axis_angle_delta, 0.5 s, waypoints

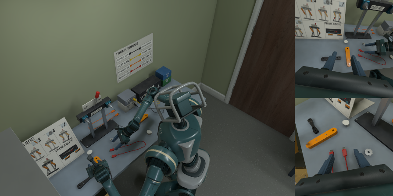R 447 102 57, 47 53 -71, 75 -66 0, 62. L 394 364 242, 66 -41 -63, -54 -84 -1, 45. Base. Camera -195 834 1443, 33 -63 -70, -89 -46 -1

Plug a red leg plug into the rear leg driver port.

right position: 0.4 0.7 -1.1; rotation: 0.02 0.00 -1.00 0.5; gripper: 3.8
base: 0.0 0.0 0.0
